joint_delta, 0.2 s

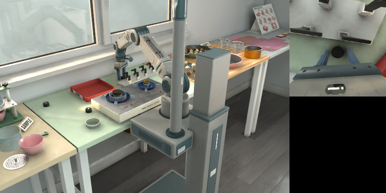R joints 12 58 -5 62 4 60 -37, 701 -161 16, -1 0 -100, -34 94 0, 58. Torso joints 481. Base. Camera -801 1013 795, 66 -61 -44, -69 -73 -1

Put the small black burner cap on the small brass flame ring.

R500501500501500497500500 B500500500
